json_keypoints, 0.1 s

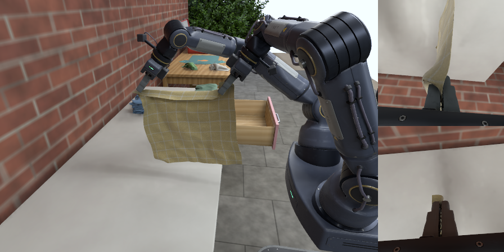R 710 -46 1188, 62 2 -79, 2 -100 0, 2. L 428 -54 1188, 58 1 -82, -2 100 0, 2. Base. Camera 378 729 1457, 18 -87 -46, -98 -19 -3
{"right": {"points": [636.5, -48.1, 1282.5, 710.1, -35.0, 1188.0, 710.6, -56.8, 1187.9]}, "left": {"points": [358.3, -55.1, 1285.9, 427.3, -43.1, 1187.9, 427.7, -64.9, 1188.0]}, "base": [0.0, 0.0, 0.000]}

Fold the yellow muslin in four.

{"right": {"points": [643.8, -33.2, 1282.5, 717.5, -19.7, 1188.1, 718.1, -42.6, 1188.0]}, "left": {"points": [370.7, -40.4, 1287.0, 438.7, -27.9, 1188.3, 439.1, -50.8, 1188.3]}, "base": [0.0, -0.1, 0.000]}
